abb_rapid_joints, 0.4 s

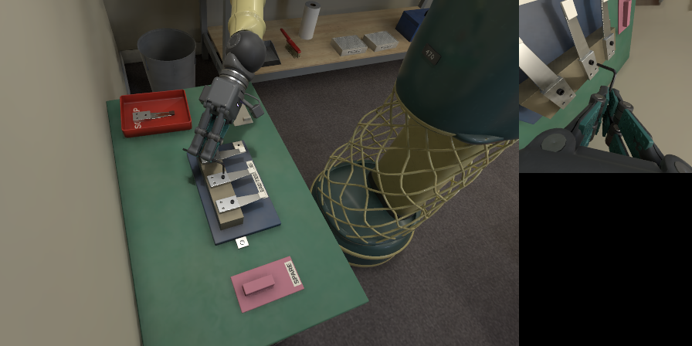R joints 93 32 78 105 43 28 -35, 831 124 107, 56 66 -49, 32 38 87, 3. Torso joints 636. Camera 890 523 605, -26 -52 -81, -95 30 11
MoveAbsJ [92.5,32.2,77.6,105.5,42.5,28.5,-35.2], vmax, fine, tool0;
g_MoveTo 3.2;
Set_torso [635.9];

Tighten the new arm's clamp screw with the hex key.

MoveAbsJ [90.8,32.1,78.8,106.1,38.4,31.3,-33.1], vmax, fine, tool0;
g_MoveTo 0.3;
